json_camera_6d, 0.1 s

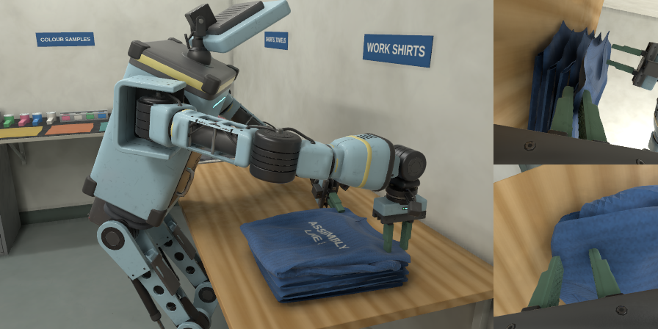R 357 193 1032, 2 95 31, -97 9 -22, 33. L 271 136 1261, 23 60 -77, 8 -80 -60, 8. Base. Camera 588, -1 -95 -30
{"right": {"position": [0.357, 0.193, 1.032], "rotation": [0.237, 0.300, -0.924, -0.971, 0.093, -0.218], "gripper": 0.033}, "left": {"position": [0.271, 0.136, 1.261], "rotation": [0.971, -0.077, 0.225, 0.076, -0.797, -0.600], "gripper": 0.008}, "base": [0.000, 0.000, 0.000]}

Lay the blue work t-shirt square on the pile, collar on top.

{"right": {"position": [0.357, 0.197, 1.033], "rotation": [0.237, 0.300, -0.924, -0.971, 0.093, -0.218], "gripper": 0.033}, "left": {"position": [0.271, 0.136, 1.261], "rotation": [0.971, -0.077, 0.225, 0.077, -0.796, -0.600], "gripper": 0.008}, "base": [0.000, 0.000, 0.000]}
